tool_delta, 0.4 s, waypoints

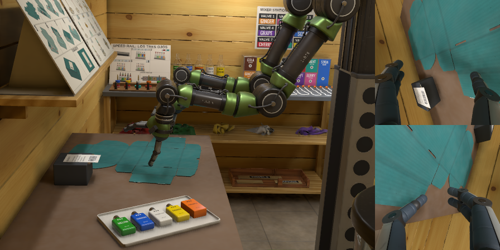R -107 546 1997, -60 69 -41, -57 -73 -39, 40, tips 0 -29 146, 12 28 147, -12 28 147. L -150 520 1605, -60 69 41, 57 72 -39, 126, tips 0 75 145, 12 -74 147, -12 -74 147. Base. Camera 1422, 1 27 96, 100 -3 0

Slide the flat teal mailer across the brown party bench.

R505531539497495504501t500500500i500500500m500500500 L468465531503498498500 B500501500
